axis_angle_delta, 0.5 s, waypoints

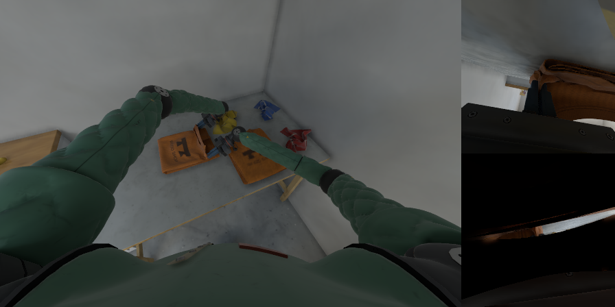R 660 122 838, -36 81 -47, -91 -41 0, 4. L 887 223 838, -36 81 -47, -91 -41 0, 3. Base. Head 0 53. Camera 142 -1 1552, 60 0 -80, 0 -100 0

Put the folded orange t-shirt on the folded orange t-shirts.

right position: 0.5 -1.1 -0.4; rotation: -0.95 -0.29 -0.06 2.8; gripper: 1.9
left position: 0.5 -1.0 -0.4; rotation: -0.92 -0.39 -0.06 2.6; gripper: 1.8
base: 0.0 0.0 0.0
head: -0.1 0.0
